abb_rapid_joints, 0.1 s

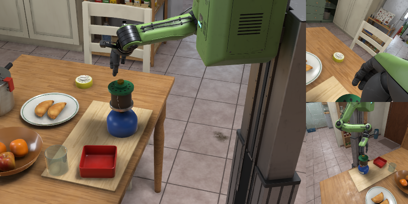R joints -21 44 122 -100 112, 327 -436 291, 17 -6 -98, -4 -100 5, 32, tips 16 24 123, 23 71 125, 6 72 125, -10 40 65. Torso joints 939. Base. Camera 412 947 1086, -14 -82 -56, -99 16 1
MoveAbsJ [-20.8,44.1,121.5,-99.6,112.3], vmax, fine, tool0;
g_MoveTo 32.3;
Set_thumb [15.7,24.1,123.4];
Set_index [23.3,71.0,124.8];
Set_middle [6.4,71.8,124.6];
Set_ring [-10.0,40.4,65.2];
Set_torso [939.2];
Set_base [0.0,0.0,0.0];

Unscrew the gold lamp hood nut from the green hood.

MoveAbsJ [-15.5,39.5,118.3,-110.1,112.9], vmax, fine, tool0;
g_MoveTo 39.6;
Set_thumb [14.5,19.5,124.6];
Set_index [23.6,73.8,125.9];
Set_middle [6.4,74.4,125.3];
Set_ring [-10.0,40.4,65.4];
Set_base [-0.2,0.0,0.0];
